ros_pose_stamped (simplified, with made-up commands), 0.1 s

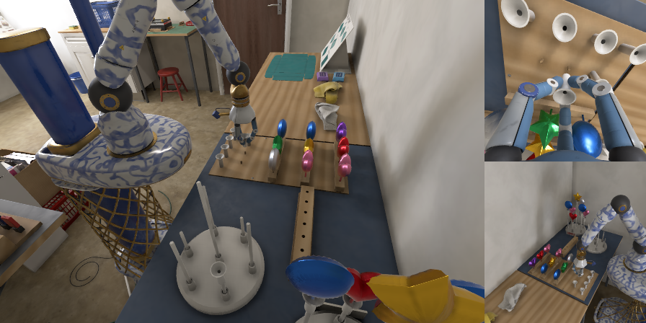R 388 189 76, 1 1 -100, 25 97 1, 10, tips 0 -12 148, 11 6 147, -12 7 148. Base. Camera 601 -533 600, -23 73 -64, 97 24 -7
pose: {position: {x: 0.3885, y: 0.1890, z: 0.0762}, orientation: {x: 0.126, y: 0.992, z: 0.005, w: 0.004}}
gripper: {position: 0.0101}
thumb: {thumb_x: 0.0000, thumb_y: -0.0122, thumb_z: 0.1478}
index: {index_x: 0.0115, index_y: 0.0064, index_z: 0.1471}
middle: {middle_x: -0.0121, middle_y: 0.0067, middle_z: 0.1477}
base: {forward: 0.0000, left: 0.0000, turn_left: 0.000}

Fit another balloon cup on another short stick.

pose: {position: {x: 0.3968, y: 0.1546, z: 0.1090}, orientation: {x: 0.126, y: 0.992, z: 0.005, w: 0.004}}
gripper: {position: 0.0000}
thumb: {thumb_x: 0.0000, thumb_y: -0.0039, thumb_z: 0.1443}
index: {index_x: -0.0021, index_y: -0.0003, index_z: 0.1395}
middle: {middle_x: 0.0026, middle_y: 0.0004, middle_z: 0.1399}
base: {forward: 0.0001, left: 0.0001, turn_left: 0.000}
